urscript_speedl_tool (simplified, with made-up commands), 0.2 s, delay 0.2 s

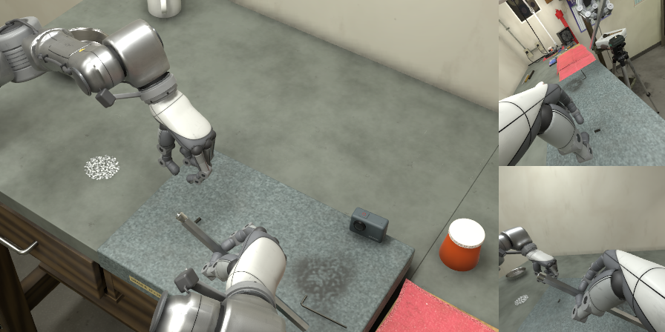R -24 838 626, -46 69 56, 65 -17 74, 0, tips 18 41 123, 20 62 124, 7 48 71, -11 45 63. L -95 946 870, -6 99 -8, -86 -1 51, 7, tips 17 -34 122, 18 -68 124, 7 -47 80, -11 -44 72. Camera 1092, 1 73 69, 100 -2 0

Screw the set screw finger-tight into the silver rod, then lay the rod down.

right: speedl(in_tool([-0.006, -0.024, -0.089, -0.22, 0.25, 0.10]), a=5)
right: rq_move(255)
right: set_thumb([0.000, 0.005, -0.006])
right: set_index([-0.003, -0.005, -0.005])
right: set_middle([0.000, 0.000, 0.000])
right: set_ring([0.000, 0.005, -0.001])
left: speedl(in_tool([-0.005, -0.011, 0.107, 0.00, -0.03, 0.03]), a=5)
left: rq_move(238)
left: set_thumb([0.000, 0.000, 0.000])
left: set_index([0.000, 0.000, 0.000])
left: set_middle([0.000, 0.000, 0.000])
left: set_ring([0.000, 0.000, 0.000])
